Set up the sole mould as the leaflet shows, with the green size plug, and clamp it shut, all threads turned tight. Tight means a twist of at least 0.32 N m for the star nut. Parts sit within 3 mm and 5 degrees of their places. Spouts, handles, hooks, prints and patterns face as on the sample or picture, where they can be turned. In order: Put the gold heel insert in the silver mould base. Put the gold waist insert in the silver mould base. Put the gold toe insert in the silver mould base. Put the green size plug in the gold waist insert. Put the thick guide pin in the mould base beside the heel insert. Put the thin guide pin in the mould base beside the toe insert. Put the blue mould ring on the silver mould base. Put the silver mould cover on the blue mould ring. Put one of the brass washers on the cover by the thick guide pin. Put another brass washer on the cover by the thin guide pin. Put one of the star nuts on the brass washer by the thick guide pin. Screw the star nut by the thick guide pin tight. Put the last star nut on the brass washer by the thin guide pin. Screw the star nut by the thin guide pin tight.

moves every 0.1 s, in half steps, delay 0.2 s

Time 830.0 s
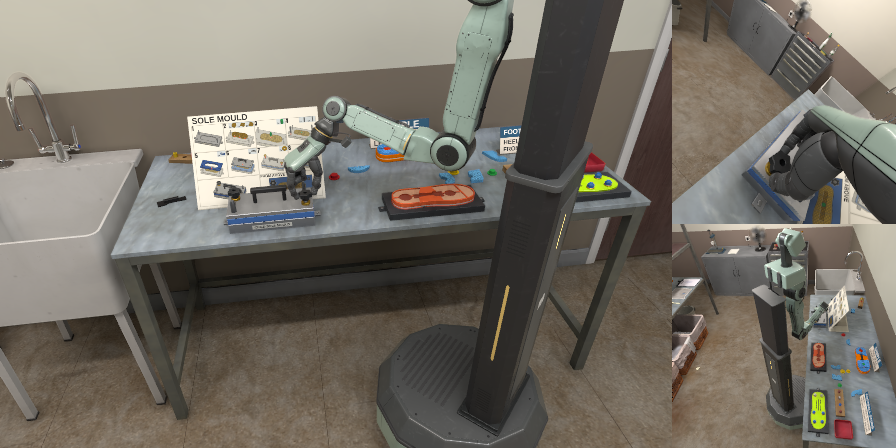C535 R466684556501600500406501466021t519528649i521582650m508554576r487552568e568640532

Rt500495500m500498509r500499506
Rm500499509r500499507
Rm500500507r500499506
Rt501500500r500498505
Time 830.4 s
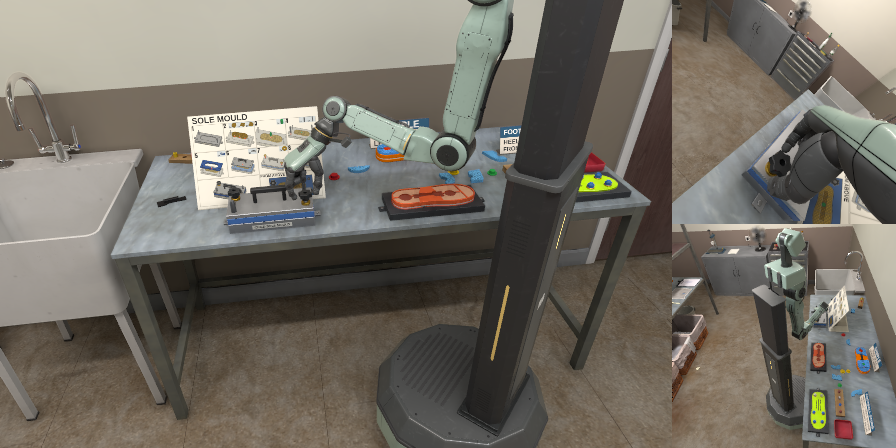C535 R466684556501600500406501466029t519522649i520590650m508552585r487550574e568640532

Ri500499500r500499503
Rm500500501
Rr500500501
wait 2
R494500499
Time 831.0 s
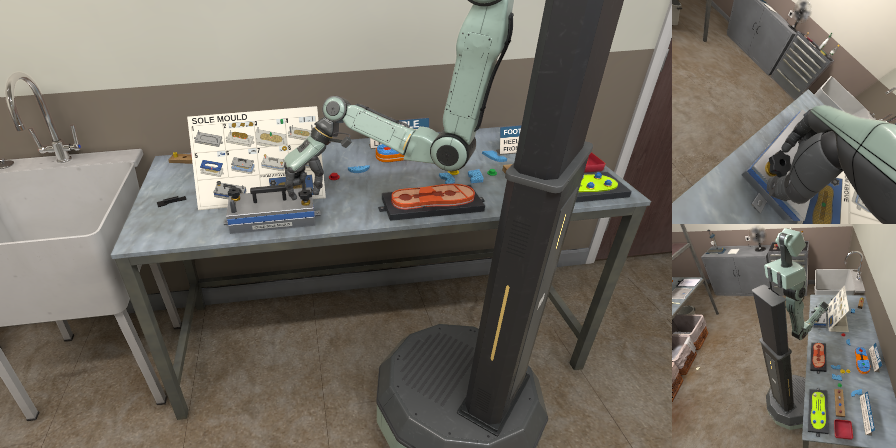C535 R466684556501600500406501466029t520522649i520590650m508552589r487548580e568640532

R488498496501500502500
R486498483
R488500463
R480500458498498501500
R463500464498496501500t502506500
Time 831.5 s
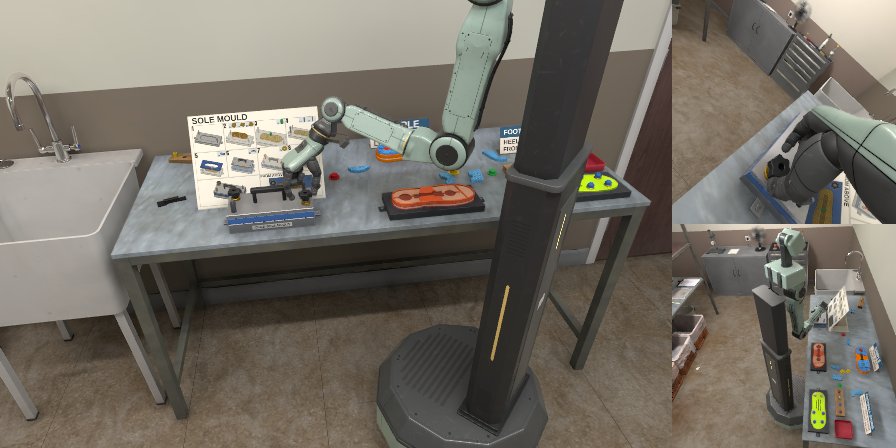C535 R464683553501600500406501466033t518519649i520590650m508552589r487548580e567640531

R450500489t501509499
R449500516t498511499
R464500540501498502500t493509499
R488502555501496502500t489504499
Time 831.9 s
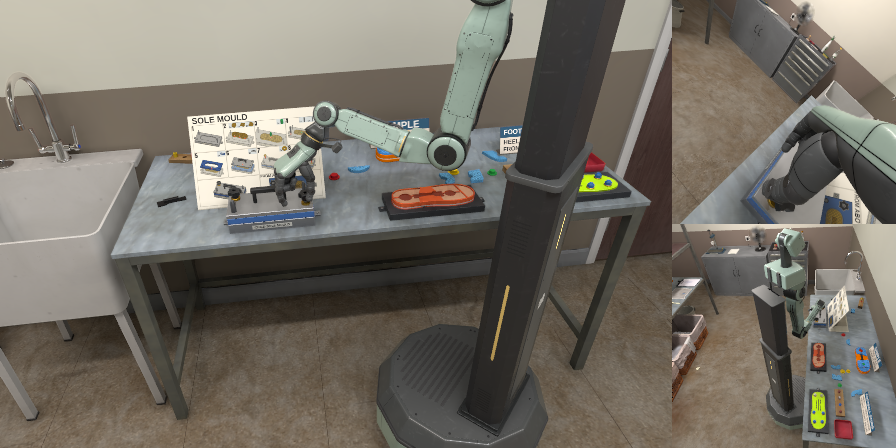C535 R457683547501600500406501465031t528521649i520590650m508552589r487548580e561639533

R519502552t489497500
R542502537498496501500t493492501
R551502510500496500500t497489501
R549502483t500489501
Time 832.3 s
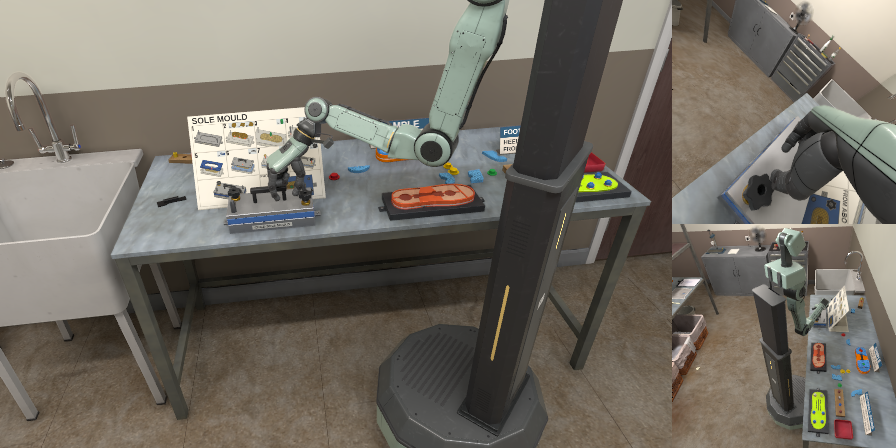C535 R456683557500600500407500463019t516533647i520590650m508552589r487548580e559638536

R533502462500498500500t504491501
R512502448t507494501
R486502452499498498500t508499501
R463502464500498500500t508504501
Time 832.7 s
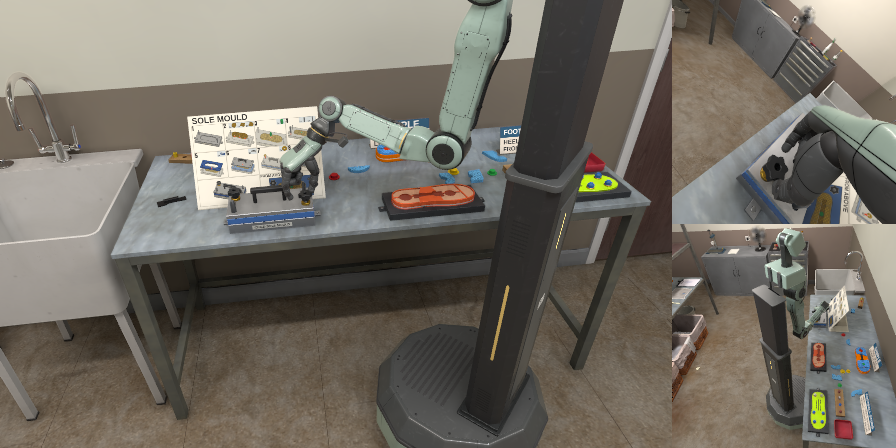C535 R464684553500600500408500461034t512518648i520590650m508552589r487548580e567639532

R451500491500498500500t506508500
R450500515500496500500t501511500
R463500538t495512499
R485502555t492508500
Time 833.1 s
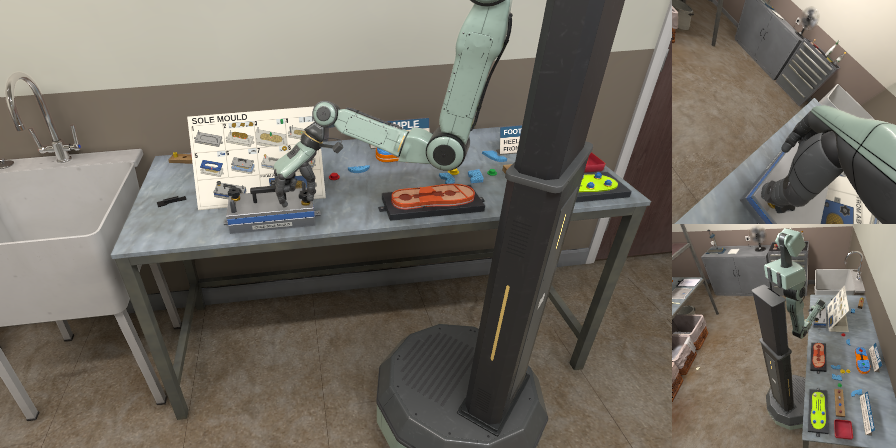C535 R457684547501600500408501460037t530515649i520590650m508552589r487548580e560638533

R515504554500496500500t489499500
R541504543t488492501
R555504515498496501500t491486502
R555504482t496484502
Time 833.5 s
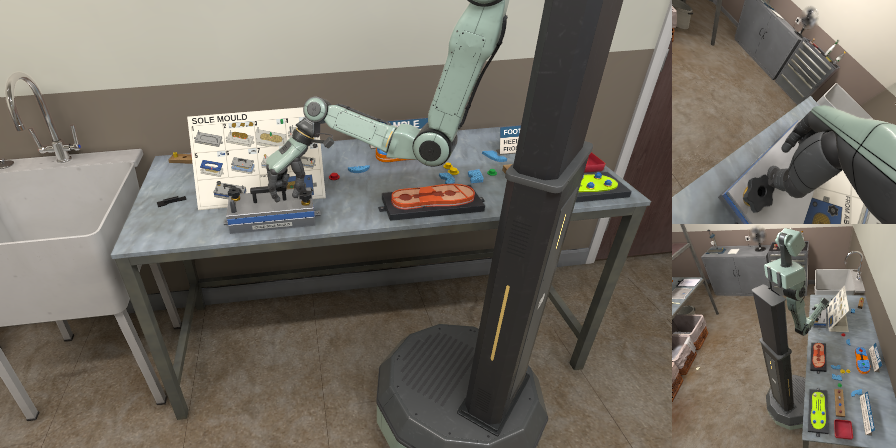C535 R455683557501600500409501459015t521537647i520590650m508552589r487548580e558638536

R538504459500496500500t501486502
R514504448t507492501
R484502453t507497501
R462502467500498500500t508502500
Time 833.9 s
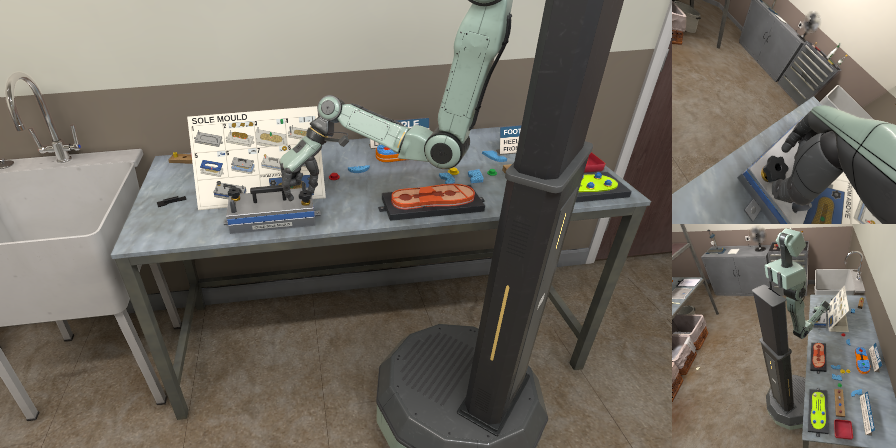C535 R464684553500600500410500456034t511517649i520590650m508552589r487548580e566639532

R453502490t506508500
R450502515t501513499
R461500539499496503500t494515499
R481500555t492513499
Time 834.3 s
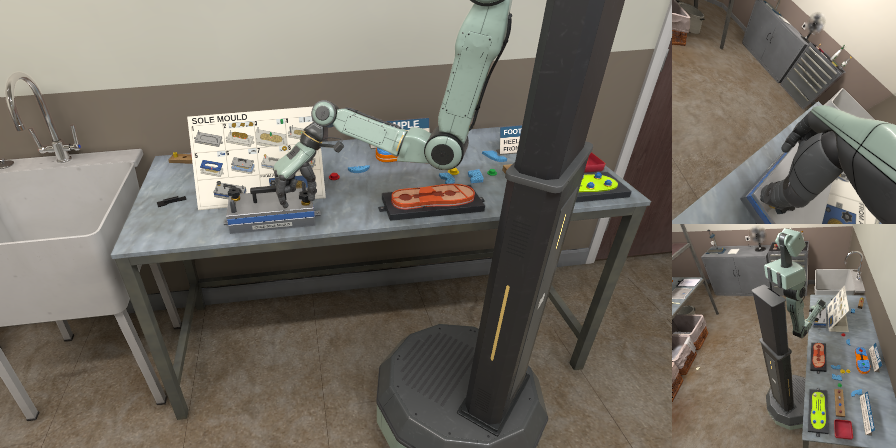C535 R458684547501600500410501456041t529510649i520590650m508552589r487548580e560638534

R510504557t486503500
R539506546500496500500t485493501
R554506518t488487502
R555504486500496500500t495484503
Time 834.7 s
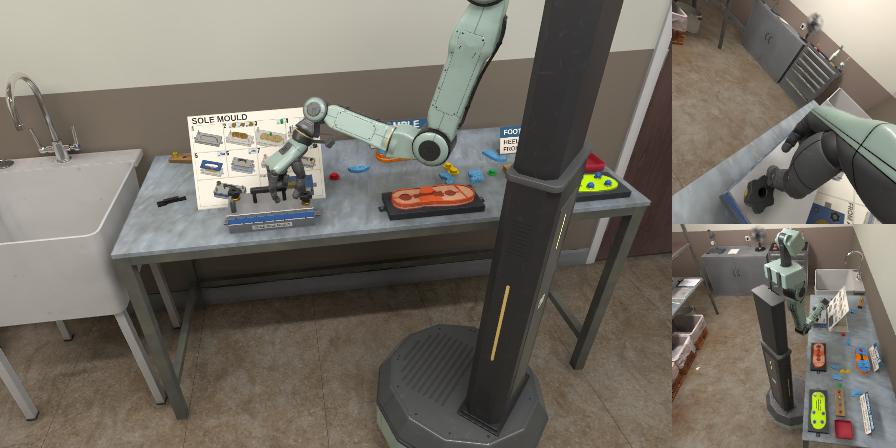C535 R455684556500600500411500455014t522538646i520590650m508552589r487548580e558638537

R539504461t501486502
R514504448499496498500t507491502
R487502454t508497501
R464504466500498500500t509504501
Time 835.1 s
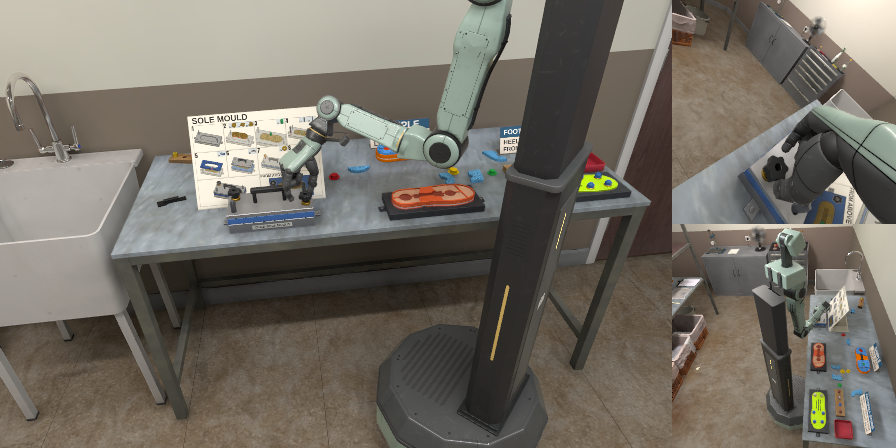C535 R464684552500600500412500453034t509517648i520590650m508552589r487548580e565639533

R452502488t507511500
R449502513498498501500t502517500
R460502537499496503500t495519499
R479502556t492513499
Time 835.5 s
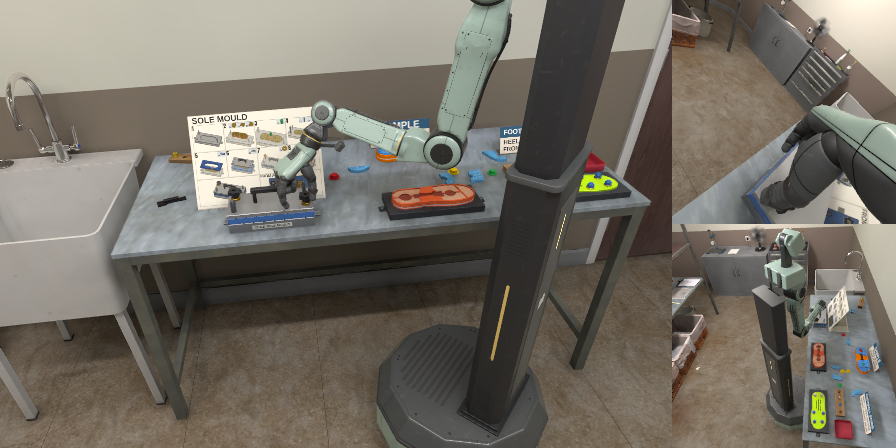C535 R458684546501600500412501452042t530509649i520590650m508552589r487548580e559638534

R509502556t489502499
R540504544500496500500t488494501
R556504517500496500500t491488502
R554504484500496500500t496485502
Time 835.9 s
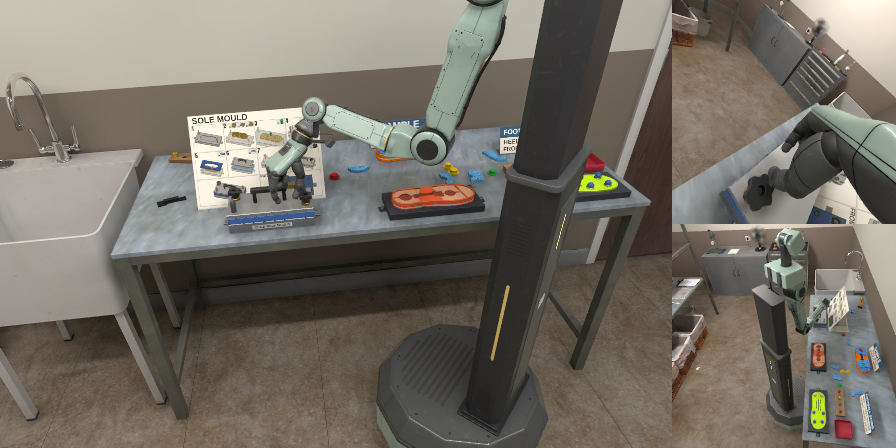C535 R455684556500600500413500450014t521538646i520590650m508552589r487548580e557638537

R537504462t503486502
R519504448499498498500t508487502
R515496450
R523482462t520499503
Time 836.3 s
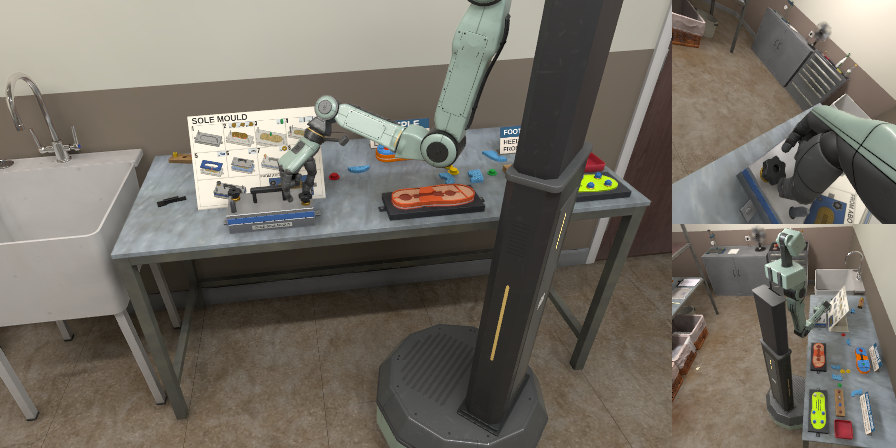C535 R463684553499600501415500448029t500522646i520590650m508552589r487548580e563639534

R526476481t527505504
R519482507499502498500t528510503
R505496537t510506500
R496508550t500504500
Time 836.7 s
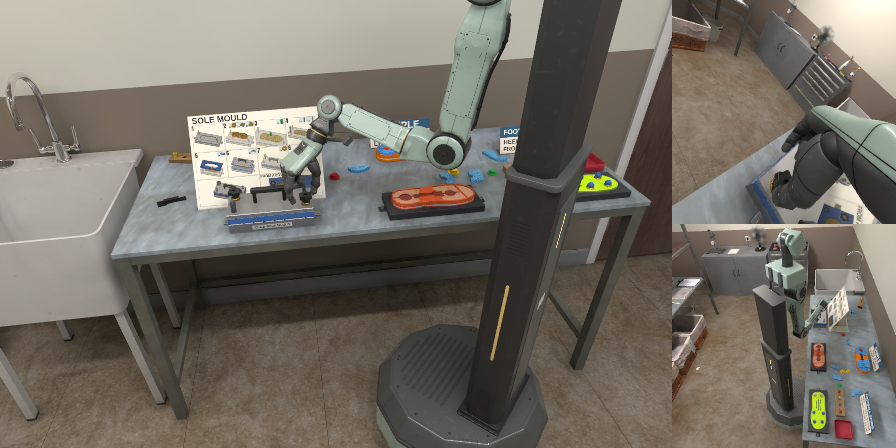C535 R467681548500600500415500447034t518517649i520590650m508552589r487548580e566639532

R496520538t496502500
R500526514t496501500
R502520499
hold
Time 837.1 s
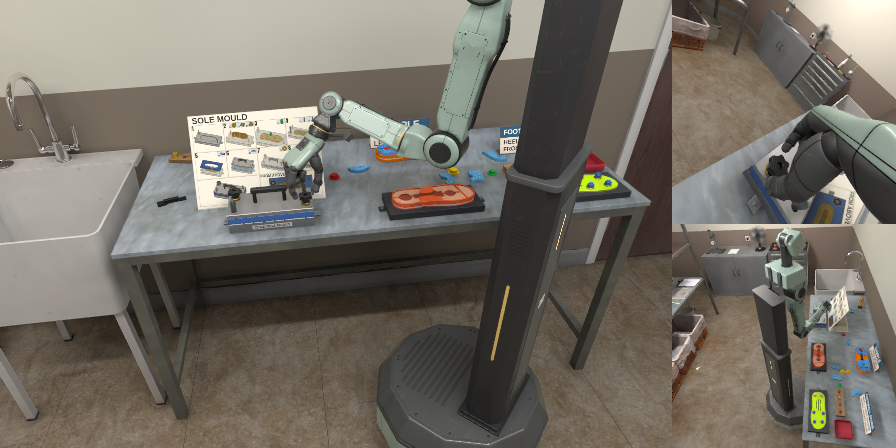C535 R466683556500600500415500447029t521523649i520590650m508552589r487548580e564639534

hold
hold
hold
R500500500
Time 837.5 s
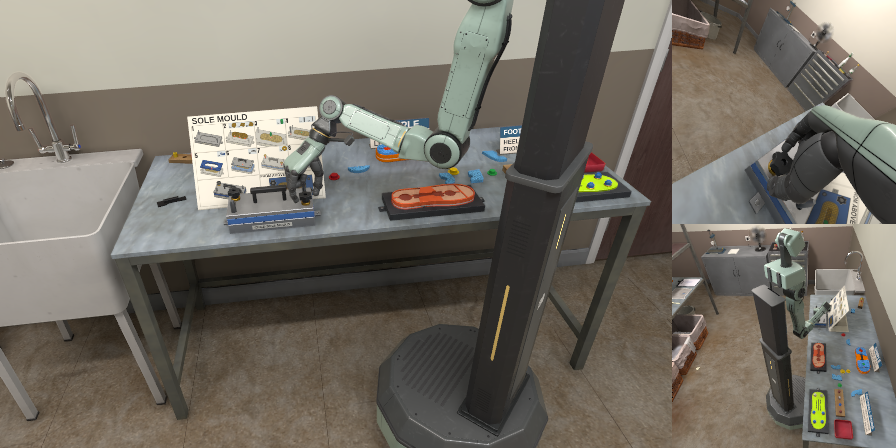C535 R467685556500600500415500447029t520523649i520590650m508552589r487548580e564639534

R502500499500494500500
R500500500500488500500
R498500501500478500500
R500500500500470500500
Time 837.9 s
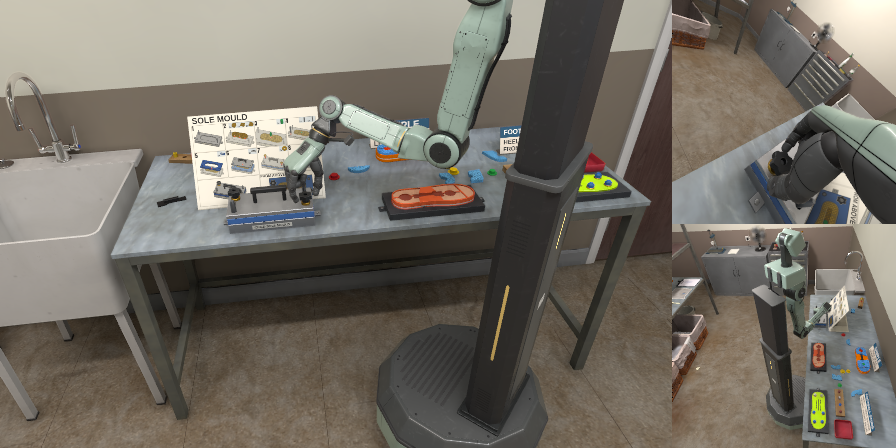C535 R467685556500600500417500445029t520523649i520590650m508552589r487548580e563639535

R500500500500468500500
R500500500500468500500
R500498500500466500500
R499498498499466498500
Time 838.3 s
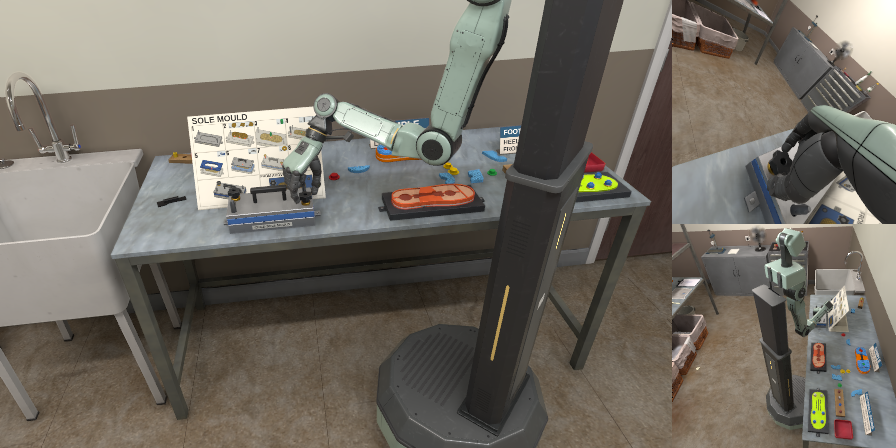C535 R467685556500600500431500428029t520523649i520590650m508552589r487548580e557637538

R500500500499468498500
R500500500500470500500
R500500500500476500500
R500498500499484498500
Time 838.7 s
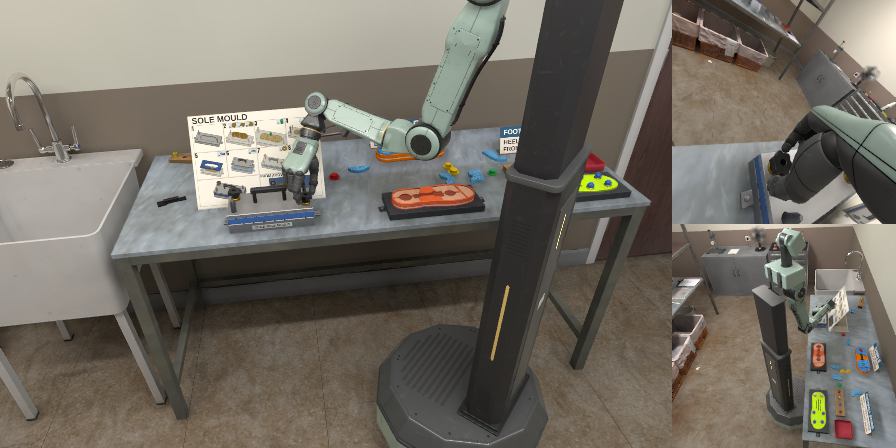C535 R467685556500600500451500413029t520523649i520590650m508552589r487548580e551635542

R500500500499492498500
R500500500
hold
hold
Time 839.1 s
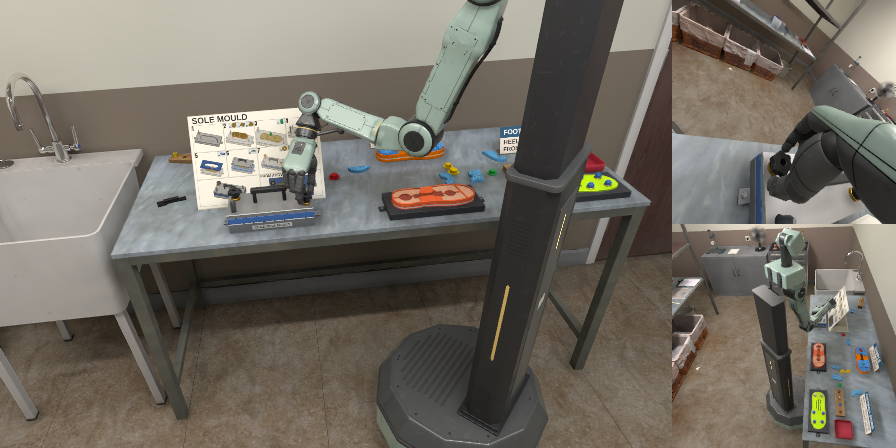C535 R467685556500600500461500408029t520523649i520590650m508552589r487548580e548635543

Rt500503500i500495500
R498498501t500505500i500494500
Ri500493500
Rt500504500i501493500
Rt500504500i501493500
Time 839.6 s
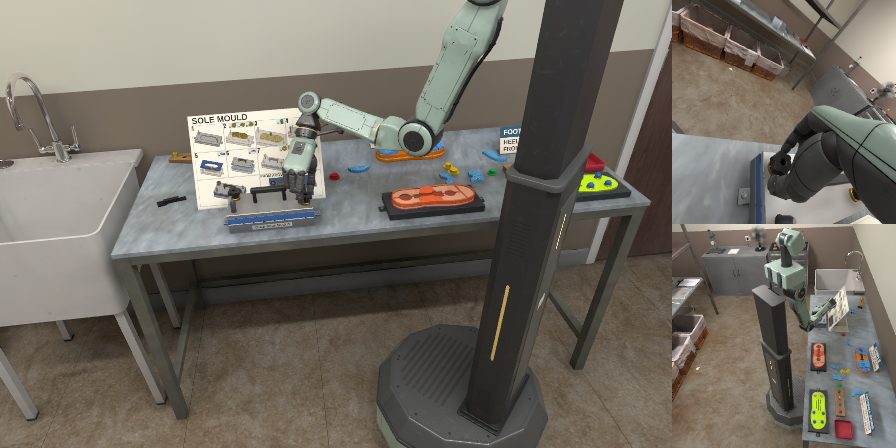C535 R466685556500600500460500408023t520526649i520585650m508552589r487548580e548635544

Rt500504500i500498499
Rt500504500
Rt500508498i501488497r500500499
R501500502t501522494i504472492m500500497r500500497
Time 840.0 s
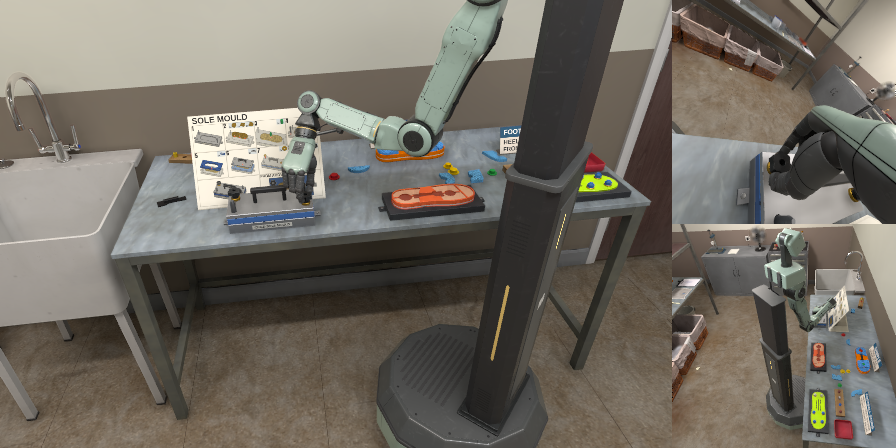C535 R466685556500600500460500408018t520530649i520582650m508552589r487548580e548635544

Rt503535487i507459484m500500496r500500496
Rt504539485i508457481m500500496r500500496
Rm500500496r500500497
Rm500500496r500500497
R503500501501498502500m500500496r500500497
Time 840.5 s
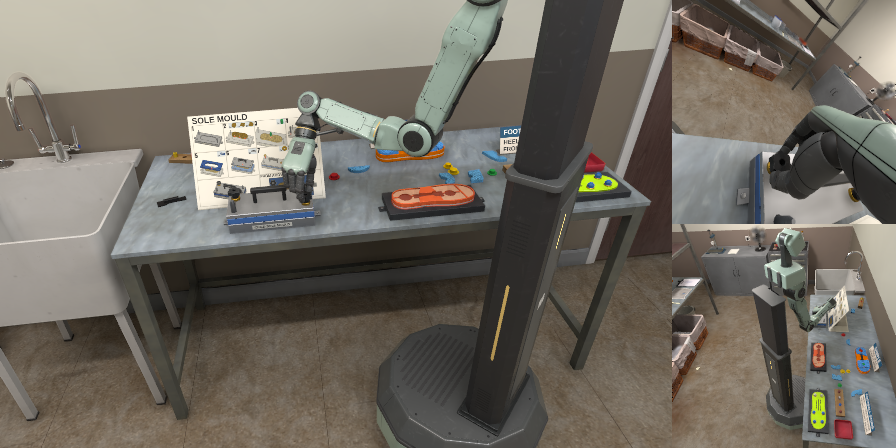C535 R466685556500600500460500408015t520532648i521579650m508552585r487548575e548635544

Rm500500496r500501497
R501500502500500500500m500500496r500501497
R501500502499502498500
R504500502499514498500m500501497r500501497
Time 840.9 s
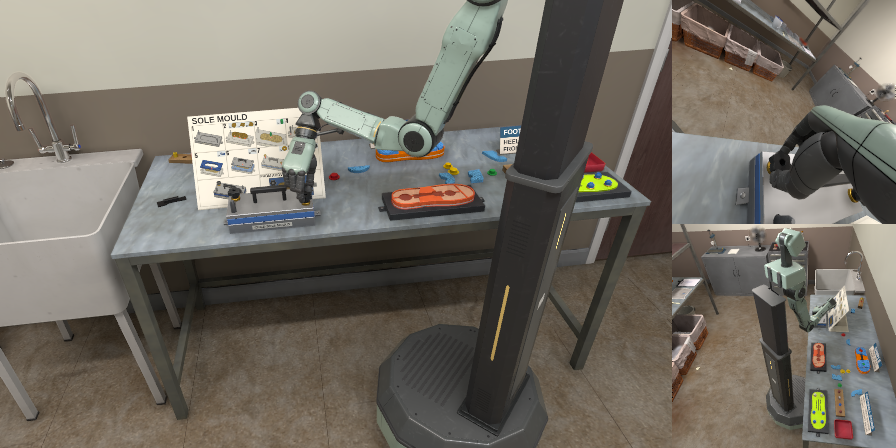C535 R466685556499600500461500408015t520532648i521580650m508552579r487549571e548635543

R504500502502528499500
R504500502502536499500
R502500503500536500500t508538485m500501499r500502499
R500500504500536500500
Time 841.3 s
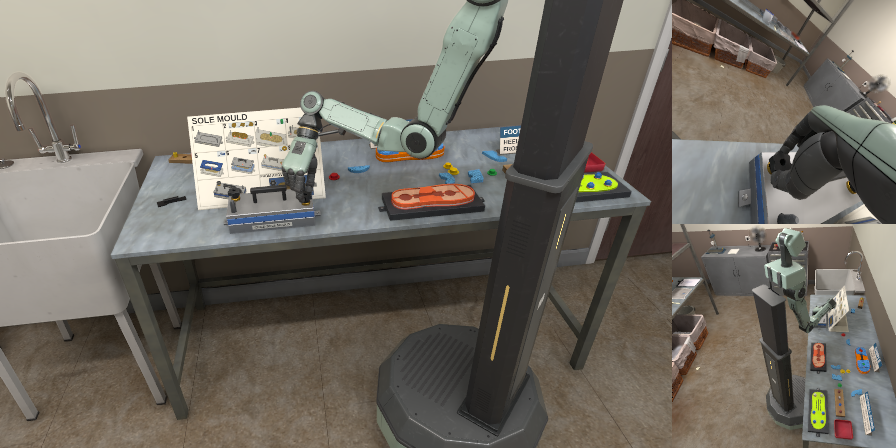C535 R467685556500600500448500414015t516533648i522580650m508553576r487550568e553636541

R500500504500538500500
R500500504503538501500t514538485
R500500504503536501500
R500500504503528501500t516538485i505459482
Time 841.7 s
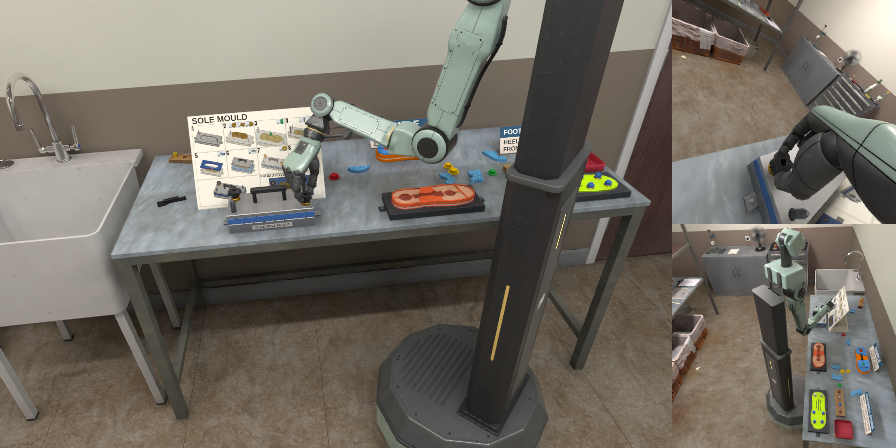C535 R467685555501600499428500431014t512533648i523579650m508554575r487552567e559638537

R500500507502520499500
R500500507500516500500t518539485
R500500507503516501500
R502500506503516501500t519539484
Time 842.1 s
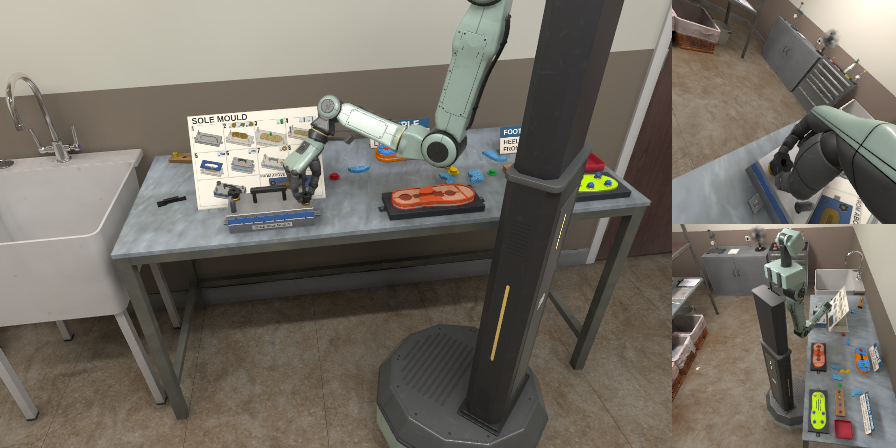C535 R467685555501600499417500444014t511533648i523579650m508554575r487552567e563639535

R502500506502516499500
R500500507502516499500t520539484
R502500506502516499500
R502500506503516501500t521539484
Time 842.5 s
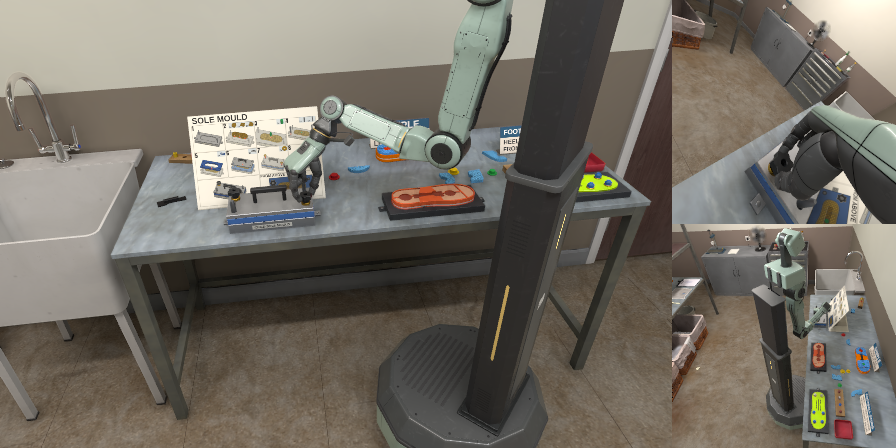C535 R467685555500600499412500452015t512533648i523579650m508554575r487552567e565639533

R502500506503516501500
R502500506502518499500t522540483
R502500506502520499500
R502500506502526499500
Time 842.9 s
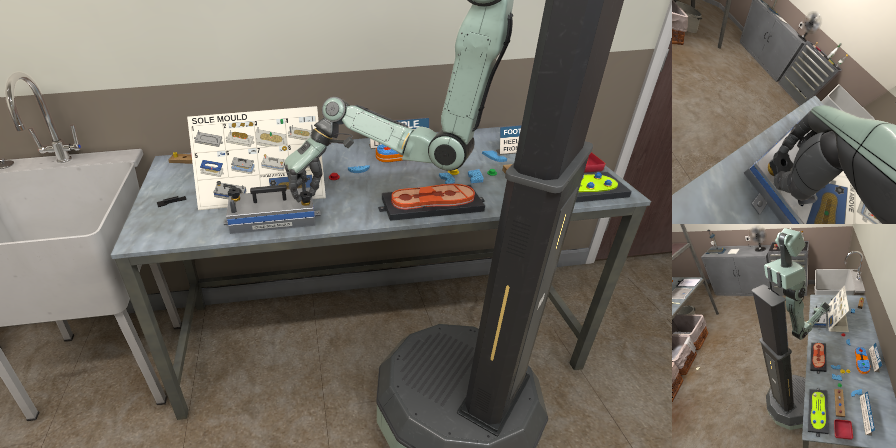C535 R467685555500600499409500459015t512533648i523579650m508554575r487552567e567639532

R502500506502536499500t523540483
R502500506502540499500
R502500506503542501500
R503500505503542501500
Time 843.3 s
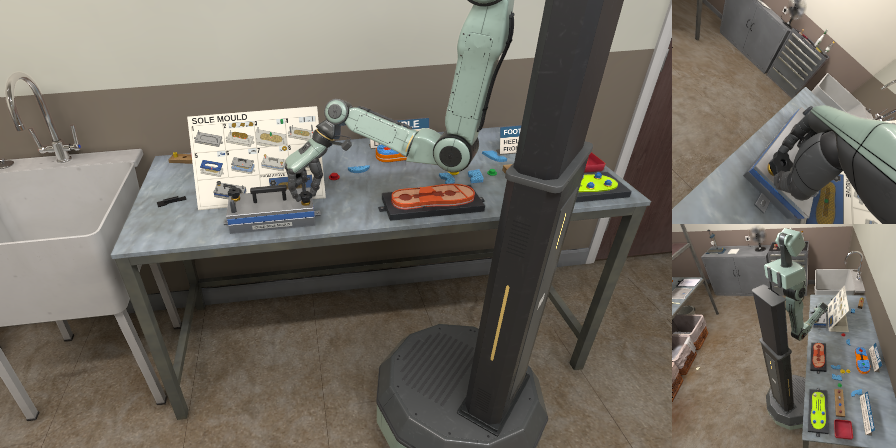C535 R466685555500600499403500477015t513533648i524579650m508554575r487552567e571640530

R501500502500488500500
hold
hold
hold
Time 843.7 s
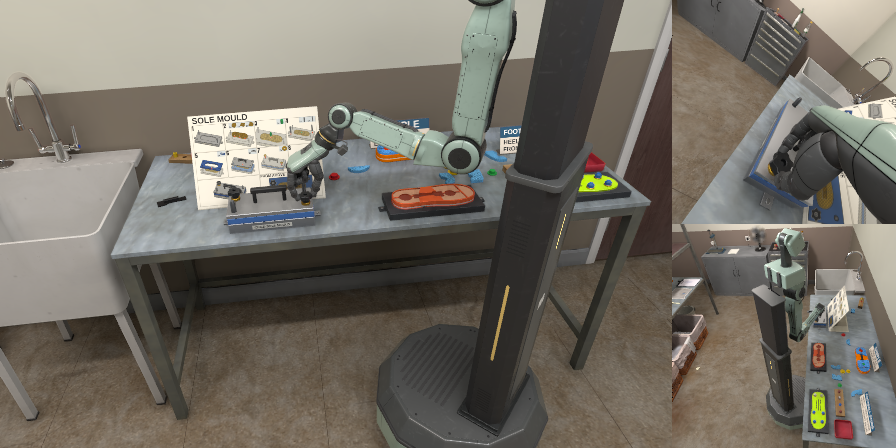C535 R466685556500600499402500481015t515532648i523579650m508554575r487552567e571640530

hold
R501500502500520500500
R502500503502534499500
R504500502502540499500
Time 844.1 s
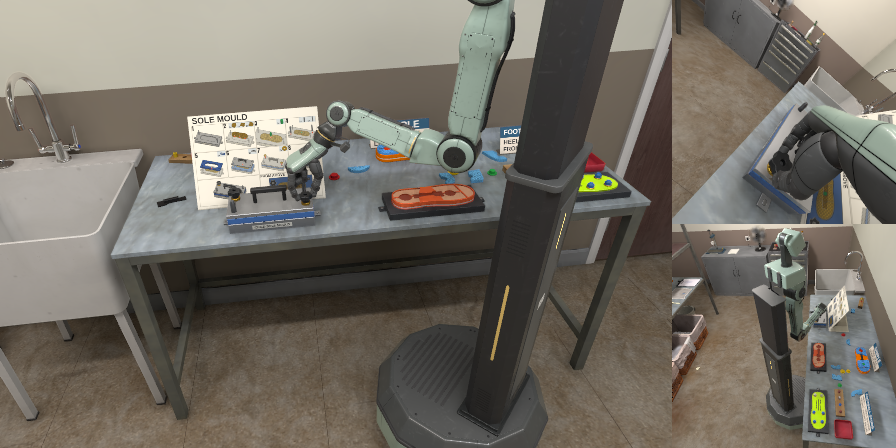C535 R466685556500600499402500481015t515532648i523579650m508554575r487552567e572640529

R502500503502538499500
R503500505502526499500
R501500502500492500500
hold
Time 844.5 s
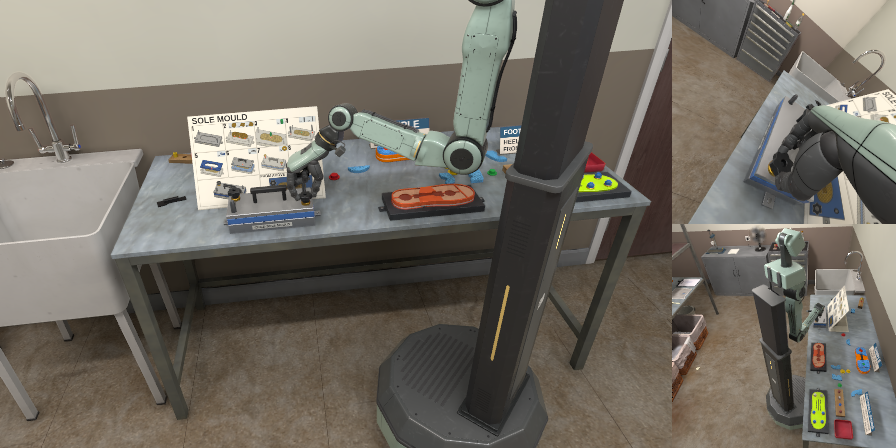C535 R466685555500600499400500503014t509533647i524578650m508554575r487552567e576640527

hold
hold
hold
R501500502500500500500t516526492i501473490
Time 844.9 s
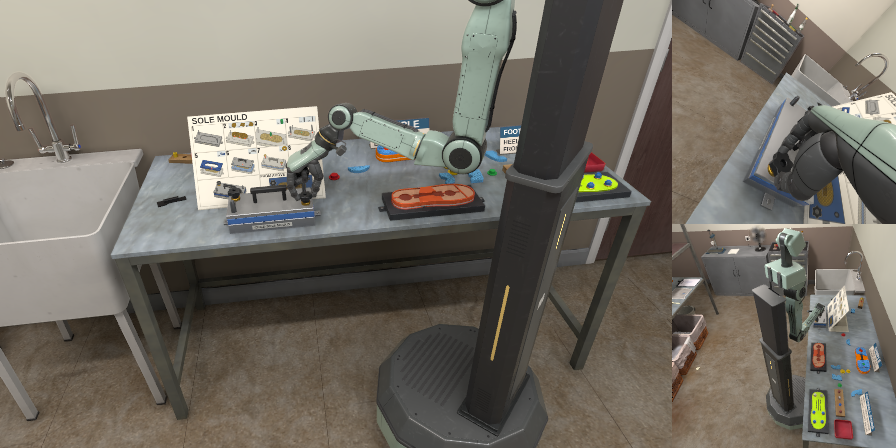C535 R466685555500600499400500496015t511532648i524578650m508554575r487552567e574640528

R501498502500494500500t503504499i500495499
R501494502t500499500i501500500
R502486503i501501500
R501474502t501500500
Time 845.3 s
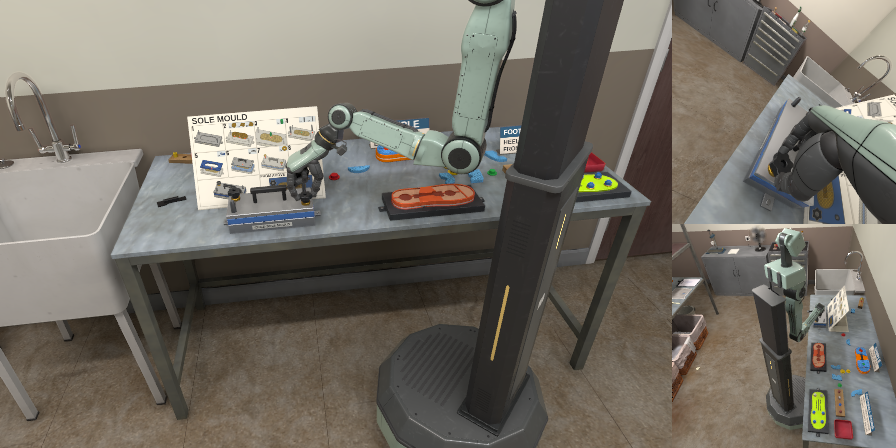C535 R466685555500600499400500491017t511531648i524579651m508554575r487552567e574640528

R501464502t501500500i499500500
R500450500t500496500i499502500
R500440500t504494500i498507499m500499506r500498505
R500430500t506492500i497509499m500499507r500499506
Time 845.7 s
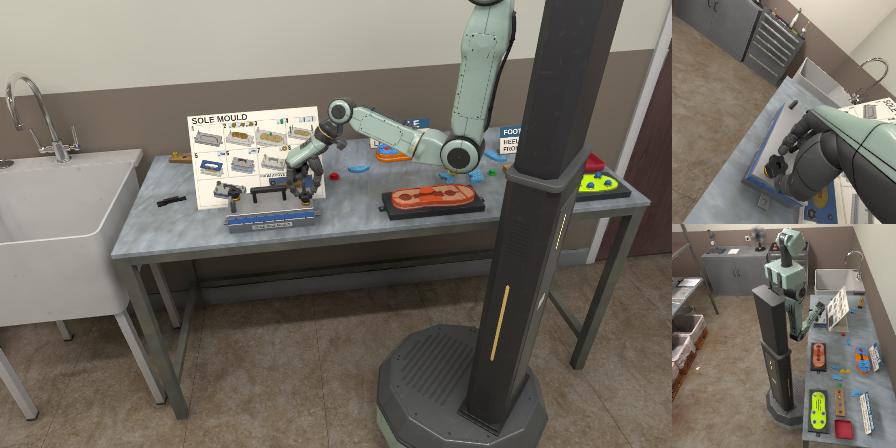C535 R467679555500600499400500493018t511530648i524581651m508554575r487552567e573640529

R500426500t506492501i497511500m500500507r500499506
R500436500t504491501i498511500m500500507r500499506
R500452500t503492501m500500506r500498505
R500474500m500499505r500498505
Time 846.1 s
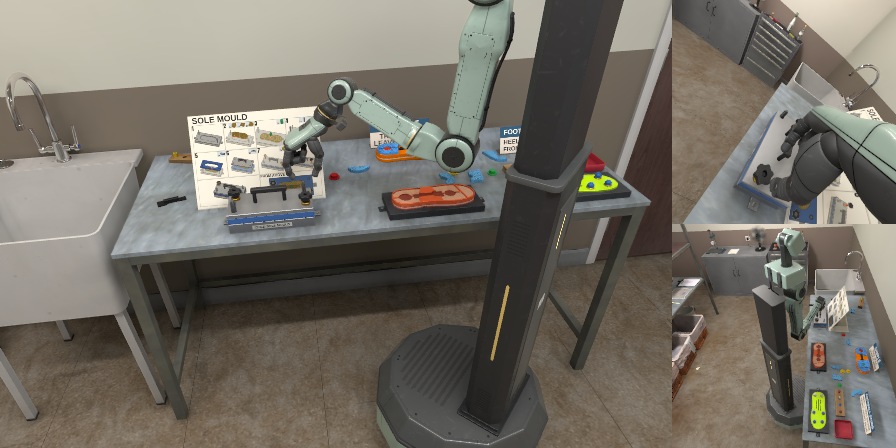C535 R466663555500600499400500493033t517521648i521592650m508553583r487550574e568640531

Rt501498500i499501500
hold
hold
hold
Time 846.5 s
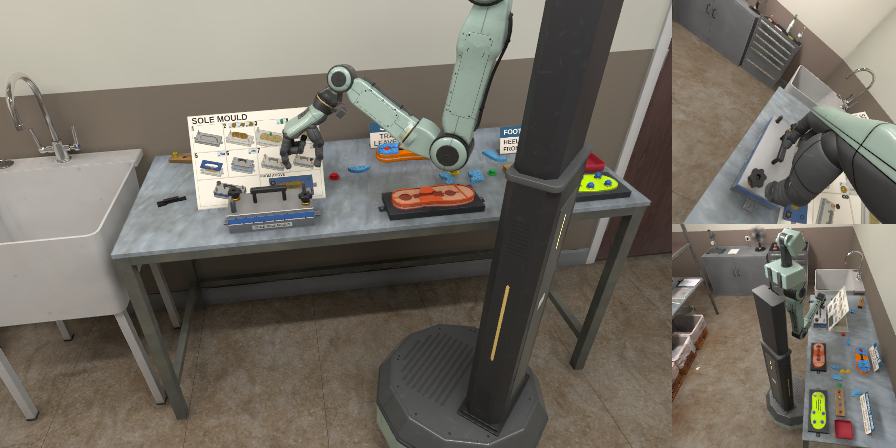C535 R467659555500600499400500493041t520515649i520598650m508552589r487548580e567639531

hold
hold
hold
hold
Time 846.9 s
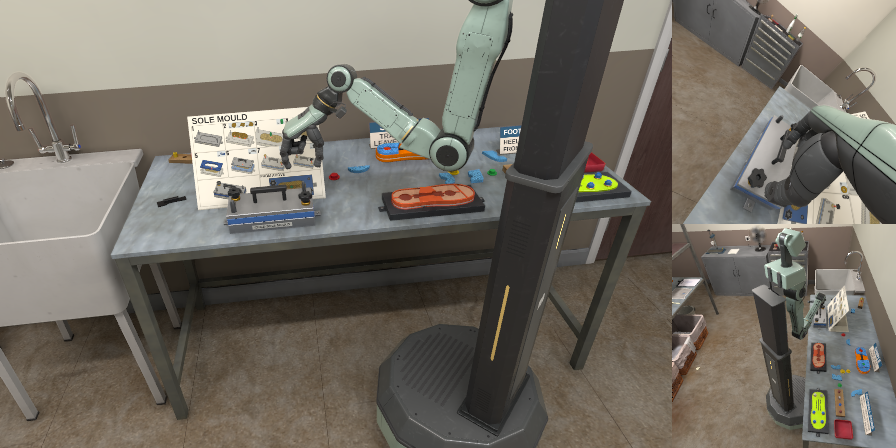C535 R467659555500600499400500493041t520515649i519598650m508552589r487548580e567639531

hold
hold
hold
hold
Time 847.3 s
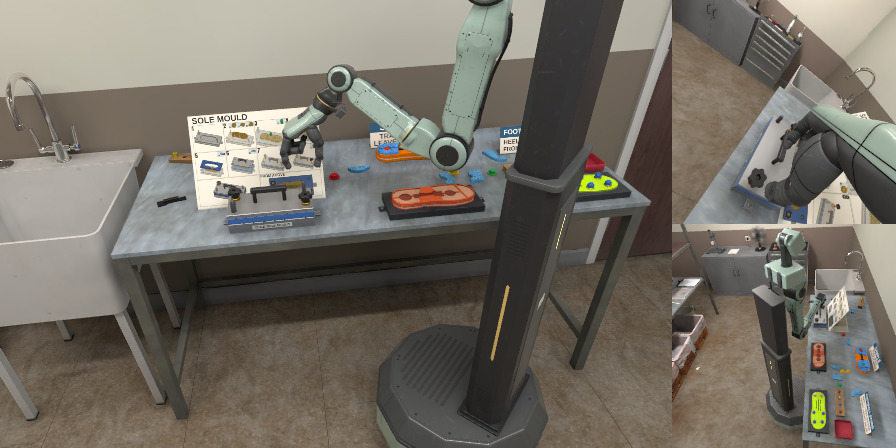C535 R467659555500600499400500493041t520515649i519598650m508552589r487548580e567639531

done
